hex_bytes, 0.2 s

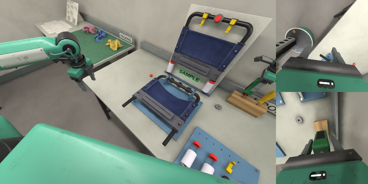R 711 474 427, 1 100 -1, 70 0 71, 64. L -258 399 381, 0 100 0, 27 0 96, 72. Base. Head 15 51. Camera 1449, 0 78 63, 100 0 0

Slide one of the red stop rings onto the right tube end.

7F67FC6788008008006B9800800800800800800585800800800800800
